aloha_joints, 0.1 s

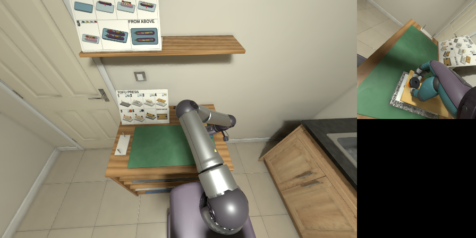R joints -16 81 -55 93 -85 -90 20, 484 -65 117, 0 0 -100, 10 100 0, 26, tips 13 26 124, 24 67 125, 5 66 125, -10 43 56, -22 42 51. Torso joints 913. Base. Camera 21 149 934, 63 -3 -77, -5 -100 0
[-0.272, 1.406, -0.962, 1.623, -1.484, -1.562, 0.342, 0.27, 0.013, 0.026, 0.124, 0.024, 0.067, 0.125, 0.005, 0.066, 0.125, -0.010, 0.043, 0.056, -0.022, 0.042, 0.051, 0.913, 0.000, 0.000, 0.000]

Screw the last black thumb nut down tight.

[-0.303, 1.312, -0.885, 1.881, -1.158, -1.334, 0.623, 0.11, 0.018, 0.046, 0.118, 0.022, 0.057, 0.122, 0.005, 0.055, 0.122, -0.010, 0.043, 0.056, -0.021, 0.041, 0.051, 0.914, 0.000, 0.000, 0.000]
